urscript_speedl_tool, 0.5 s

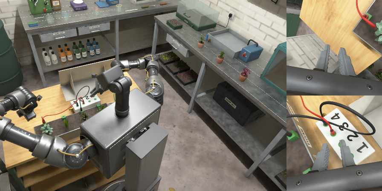R -286 1114 1139, -65 75 -9, -15 0 99, 24. L -599 1002 833, -42 82 39, 60 57 -56, 20. Base. Camera 1257, 5 69 72, 100 -7 0

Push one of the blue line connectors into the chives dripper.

speedl(in_tool([-0.003, 0.000, -0.002, 0.00, 0.00, 0.00]), a=5) # right
rq_move(199) # right
speedl(in_tool([0.004, -0.002, 0.001, 0.00, 0.00, 0.00]), a=5) # left
rq_move(208) # left
set_base([0.000, 0.000, -0.423])
